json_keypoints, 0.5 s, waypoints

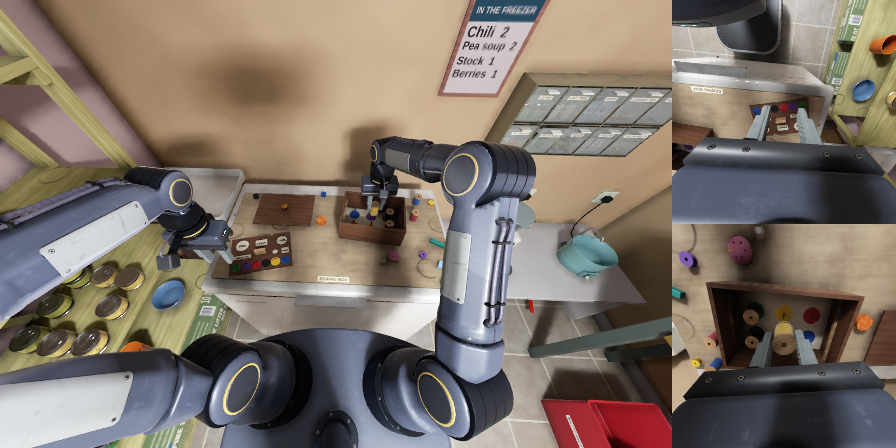R 569 -114 150, -1 0 -100, -5 100 0, 31. L 293 291 262, 0 -1 -100, 0 100 -1, 38. Base. Head 2 53. Camera 46 4 737, 60 2 -80, 4 -100 0
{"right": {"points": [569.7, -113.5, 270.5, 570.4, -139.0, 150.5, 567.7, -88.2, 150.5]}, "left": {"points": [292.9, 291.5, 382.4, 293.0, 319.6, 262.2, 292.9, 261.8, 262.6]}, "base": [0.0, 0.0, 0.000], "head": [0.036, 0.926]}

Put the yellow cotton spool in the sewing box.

{"right": {"points": [568.4, -115.1, 216.1, 570.1, -138.0, 96.1, 567.1, -91.7, 96.2]}, "left": {"points": [292.7, 290.3, 382.7, 293.8, 319.2, 262.7, 293.3, 261.4, 262.7]}, "base": [0.7, -0.4, 0.001]}
